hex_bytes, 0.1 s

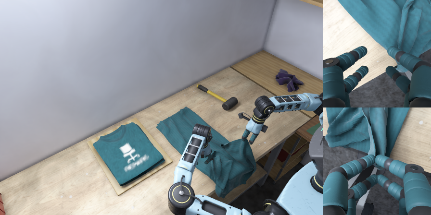R 383 994 748, -16 98 -11, 61 19 77, 0, tips 18 -9 129, 19 5 128, -19 5 128, -19 -5 128. L 144 1043 677, 6 100 5, 100 -6 -1, 30, tips 19 23 131, 19 -23 131, -19 -23 131, -19 23 131. Base. Camera 2049, -3 71 71, 100 5 0

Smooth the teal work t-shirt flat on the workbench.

7F78857D880E8058A7FFF80080080080080080080080080080080080082A8838207DB81A869BAD800800800800800800800800800800800800800800800
